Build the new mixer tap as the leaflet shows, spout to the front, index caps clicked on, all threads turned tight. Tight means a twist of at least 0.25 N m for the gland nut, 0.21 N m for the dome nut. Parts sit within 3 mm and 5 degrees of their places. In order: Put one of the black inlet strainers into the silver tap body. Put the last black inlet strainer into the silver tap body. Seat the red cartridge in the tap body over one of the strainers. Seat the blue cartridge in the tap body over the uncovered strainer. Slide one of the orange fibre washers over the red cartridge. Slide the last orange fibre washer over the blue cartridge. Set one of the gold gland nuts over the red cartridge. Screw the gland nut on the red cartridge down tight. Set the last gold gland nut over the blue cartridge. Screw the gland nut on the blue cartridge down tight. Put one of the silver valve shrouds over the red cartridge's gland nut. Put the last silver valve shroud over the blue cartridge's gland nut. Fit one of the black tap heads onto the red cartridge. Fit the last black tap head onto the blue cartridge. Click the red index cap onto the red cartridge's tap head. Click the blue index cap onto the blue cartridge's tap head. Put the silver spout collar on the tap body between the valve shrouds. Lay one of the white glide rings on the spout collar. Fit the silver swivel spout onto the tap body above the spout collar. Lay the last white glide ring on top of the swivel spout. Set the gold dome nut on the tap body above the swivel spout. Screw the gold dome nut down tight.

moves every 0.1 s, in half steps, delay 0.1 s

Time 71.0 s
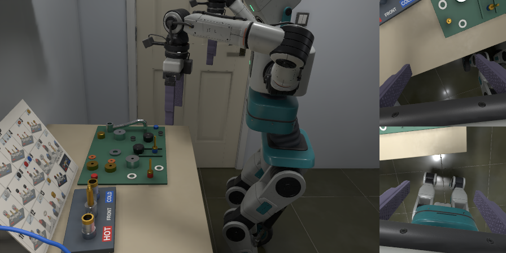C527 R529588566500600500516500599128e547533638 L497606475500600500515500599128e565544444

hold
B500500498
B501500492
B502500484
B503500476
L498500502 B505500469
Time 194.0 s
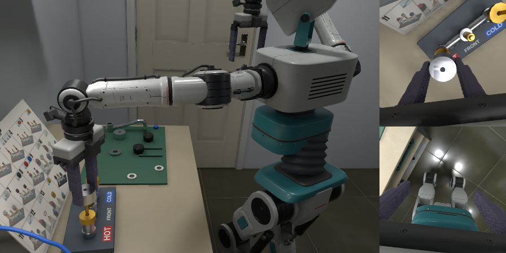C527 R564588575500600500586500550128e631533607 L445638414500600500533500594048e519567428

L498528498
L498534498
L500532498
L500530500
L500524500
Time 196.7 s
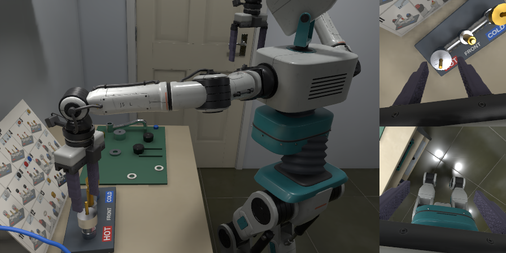C527 R564588575500600500586500550128e631533607 L445642417499600500533500594058e519569427

L496488619503492506500
L495496631501492506500
L493502636503492506500
L495508635503492506500
L495510635503490506500
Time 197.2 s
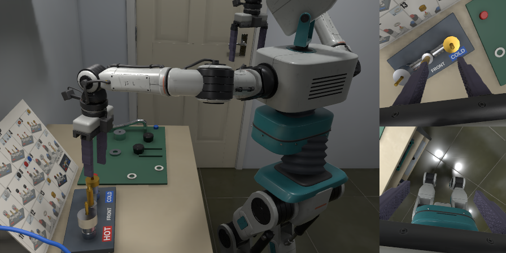C527 R564588575500600500586500550128e631533607 L443638449494600501525501597058e520564428

L495512635503490506500
L495514633503490506500
L495518633503492507500
L495520633503492507500
L495520631503490506500
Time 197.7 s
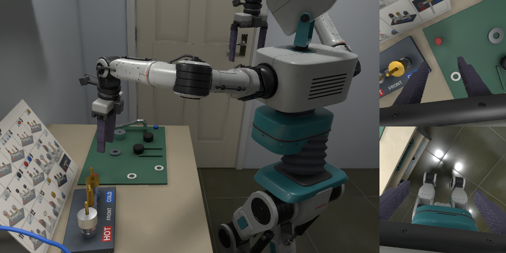C527 R564588575500600500586500550128e631533607 L442642486488599501517501599058e506565436

L495522631503490506500
L495524631502492508500
L495526631502492508500
L494530629503490506500
L496534627501490506500
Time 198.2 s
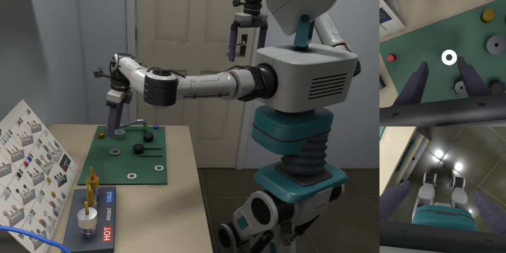C527 R564588575500600500586500550128e631533607 L440648523482598501508501600058e486581455

L497536621502492508500
L498538606502494508500e479558594
L497536572501496506500e490534565
L498532541501498504500
L499520516
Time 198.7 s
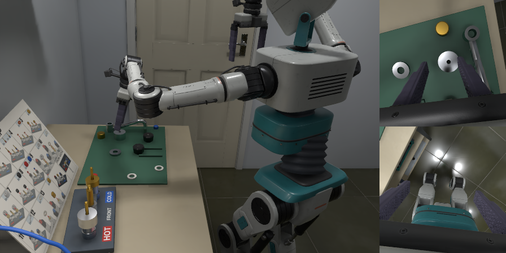C527 R564588575500600500586500550128e631533607 L439658552477597500500501600058e478600481

hold
hold
L502512500
L504524499500498500500
L504534497
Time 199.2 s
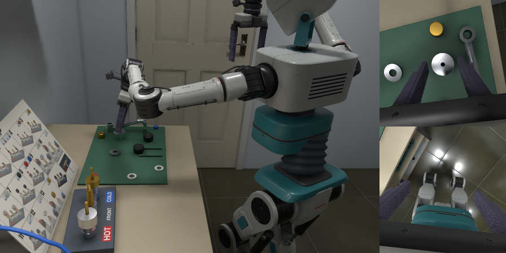C527 R564588575500600500586500550128e631533607 L439662554476597500500500600058e478601483

L502538498
L500534500
L500526500502500500486
L500514500
L500504500500500500500
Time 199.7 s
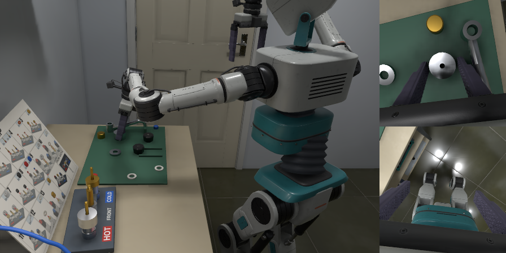C527 R564588575500600500586500550128e631533607 L439671554476597500499500600058e478604482

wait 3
L500500500500500500495
hold
hold
L500484500
L501468494
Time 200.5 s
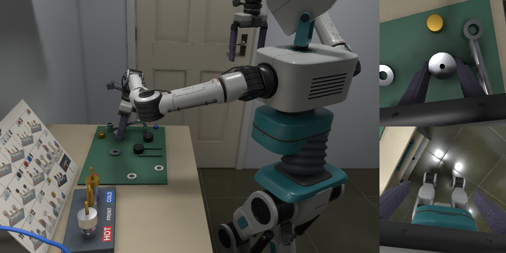C527 R564588575500600500586500550128e631533607 L439671554476597500499500600048e478604482

L501460471500498500500
L500456445500496500500
L496454415500496500500
L496454395500494498500
L499456386500494498500
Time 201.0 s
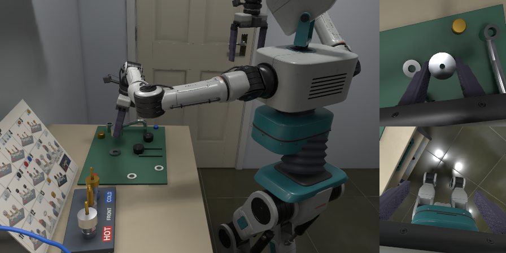C527 R564588575500600500586500550128e631533607 L439659539475597500497500600048e479596471

L498460382500494498500
L497462380500494498500e554416420
L497462380500494500500e563426427
L497466380498494500500
L497468380498494498500
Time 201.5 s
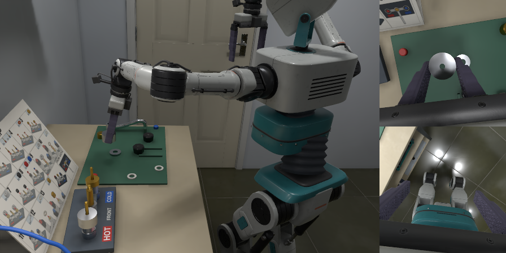C527 R564588575500600500586500550128e631534607 L439648506476597499491499600048e493572447

L497470378500494498500
L497470378500494500500
L497472378498492500500
L497474380498492500500
L497480389
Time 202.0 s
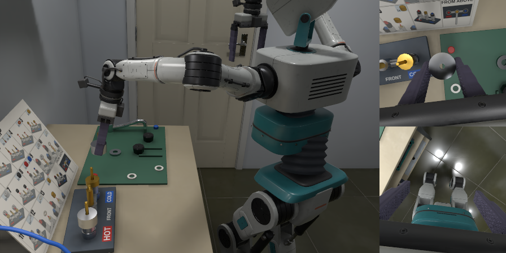C527 R564588575500600500586500550128e631533607 L438640473476597497485499599048e513560434

L498488403498496500500
L499496429
L498504456500496500500
L498504480
hold
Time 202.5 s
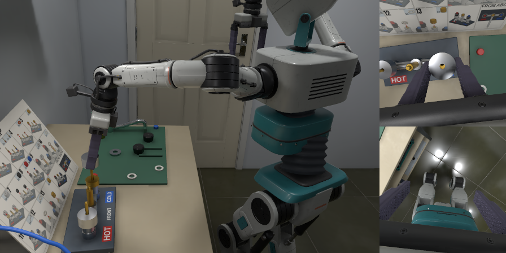C527 R564588575500600500586500550128e631533607 L438639453476597496481499598048e523559429

L500500500498500500500
L500500500
L500502500
L500514502
L500526502
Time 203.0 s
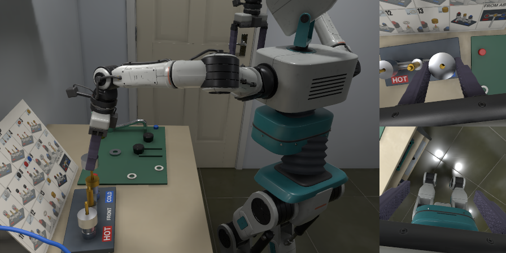C527 R564588575500600500586500550128e631533607 L438639452476597495481500598048e523559429

L498532502
L498532502
L500528500
L502524500
L502514500e497512496
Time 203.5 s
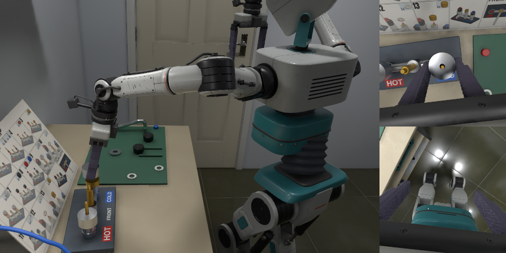C527 R564588575500600500586500550128e631533607 L438647453476597495481500598048e521560429

Le497510496
hold
hold
L498508500
L498522500
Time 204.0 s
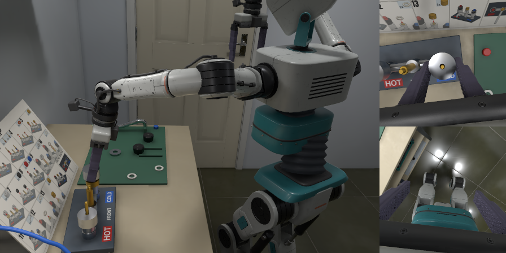C527 R564588575500600500586500550128e631533607 L438649453476597495481500598048e521562429

L500530500
L500532500
L500530500
L500522500500500500510
L500510500
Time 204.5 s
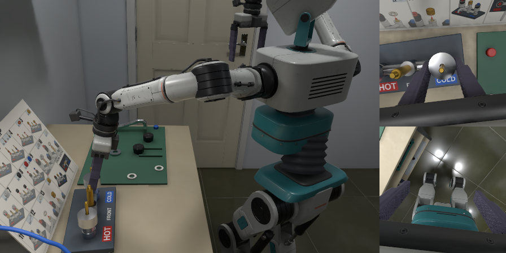C527 R564588575500600500586500550128e631533607 L438657453476597495481500598048e519563429

hold
hold
hold
hold
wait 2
L500488502
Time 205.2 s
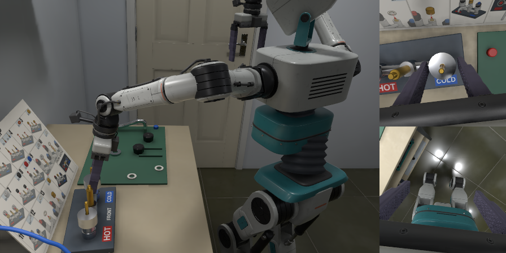C527 R564588575500600500586500550128e631533607 L438658453476597496481500598058e518564429

L505472503500500500497
L522458510500502500500
L539450525500508500500
L550452560500534502500
L555462595501560504500
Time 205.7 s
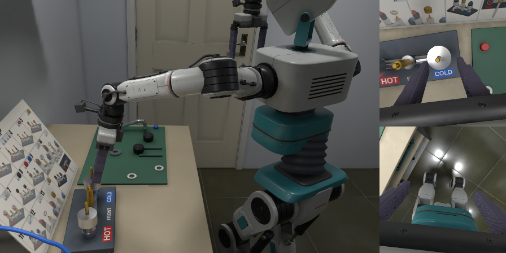C527 R564588575500600500586500550128e631533607 L443649456476597496484500599055e524560428

L551480616501572506500
L543500628503576506500e491522496
L536516634503576506500e468530502
L532524634505576505500
L530532633505576503500
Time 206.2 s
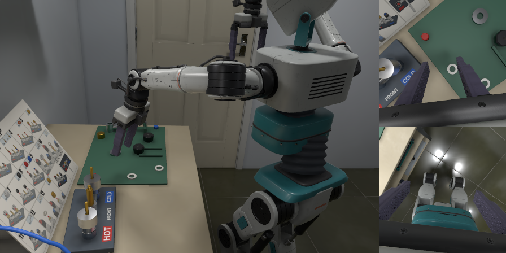C527 R564588575500600500586500550128e631533607 L455645487473595514548501588055e525562427

L527538629505572503500
L523542618505560503500
L517544601504546501500
L512538571504526501500
L506530540
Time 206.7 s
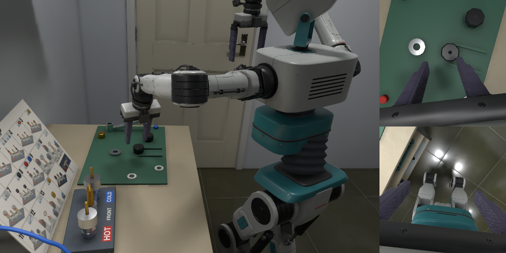C527 R564588575500600500586500550128e631533607 L462657523486594531591500541055e502572438

L501516516
L501504504500500500500
hold
hold
L500512498500498500500
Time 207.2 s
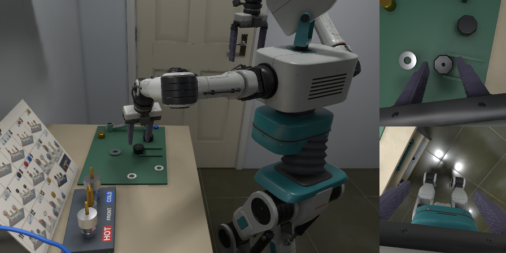C527 R564588575500600500586500550128e631533607 L463660526486594532592500540055e500573439

L500526498500496500500
L500536500
L500538500
L500534500
L500526500500500500482
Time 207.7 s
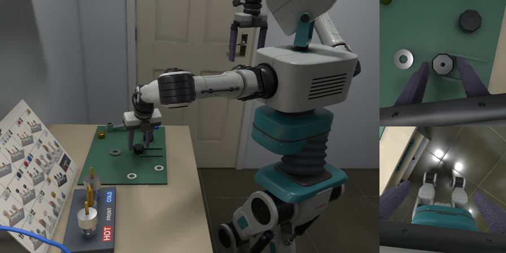C527 R564588575500600500586500550128e631533607 L463667526485594532591500542055e498574441

L500514500
hold
hold
hold
hold
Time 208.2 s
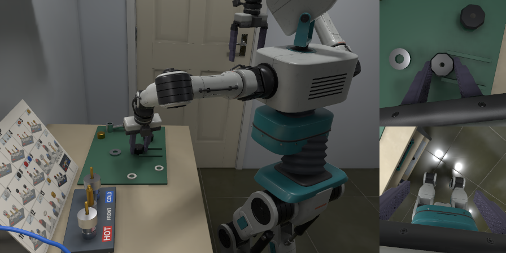C527 R564588575500600500586500550128e631533607 L463671526485594532591500542042e497574442

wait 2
L500480498500498500500e508502490
L498460490500496500500
L492448461500490500500
L486442429500486500500
L483442403500482500500
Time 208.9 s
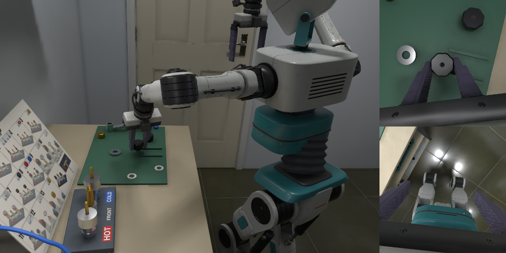C527 R564588575500600500586500550128e631533607 L462663522484594531589500546042e502572438

L482448385500480500500e592472448
L480456376500478500500e595482453
L478462374500478498500
L478466374500480498500
L478468374500480500500
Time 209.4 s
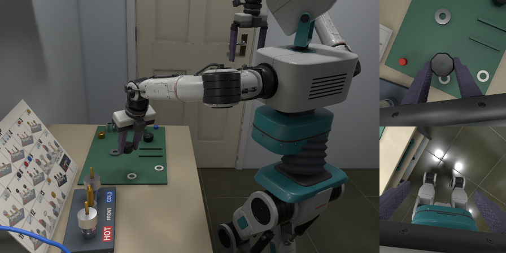C527 R564588575500600500586500550128e631533607 L457650491478593528579500562042e526566425

L479470372498478500500
L479472372498478500500
L479476382498480500500
L481480392498482500500e522546486
L481482392498482500500e513582481
